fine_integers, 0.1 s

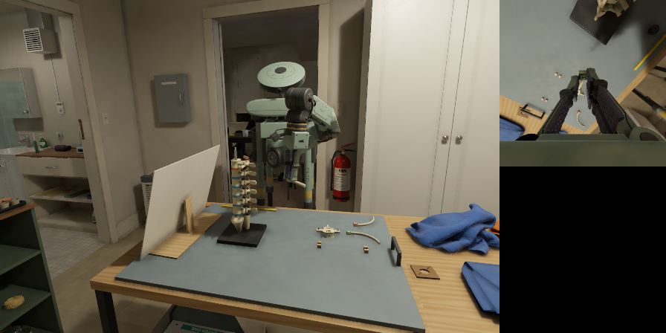R 769 138 1093, 3 -9 -100, -85 -53 2, 12. Base. Camera 1683 259 1355, -93 -27 -24, -27 96 -4
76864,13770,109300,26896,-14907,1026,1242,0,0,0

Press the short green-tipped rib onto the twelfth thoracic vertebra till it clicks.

75934,13373,112938,24933,-18509,2218,0,7,-2,-1
